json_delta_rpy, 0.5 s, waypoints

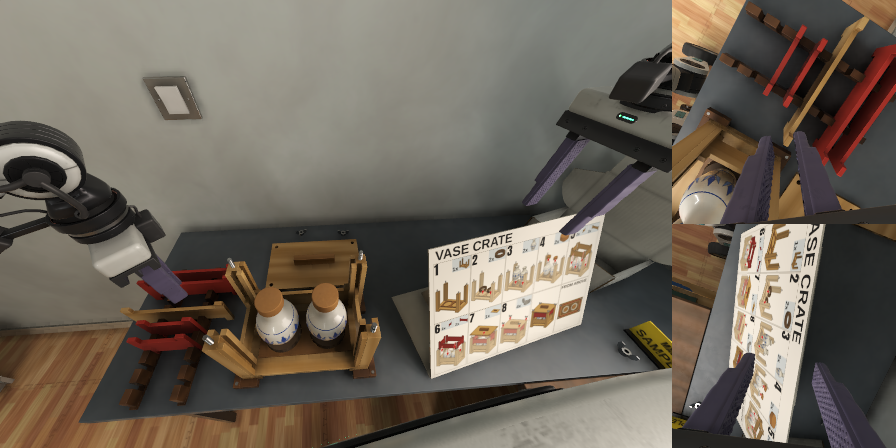R 340 -420 328, 0 0 -100, 100 6 0, 60. L 405 228 205, 0 0 -100, 85 52 0, 22. Base. Head -12 46. Camera 149 -17 580, 68 -15 -72, -21 -98 0

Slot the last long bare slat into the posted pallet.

{"right": {"position": {"x": 0.0, "y": -0.3, "z": 0.0}}, "left": {"position": {"x": 33.2, "y": 68.9, "z": -68.8}, "rotation": {"roll": 0.0, "pitch": 0.1, "yaw": -34.5}}}
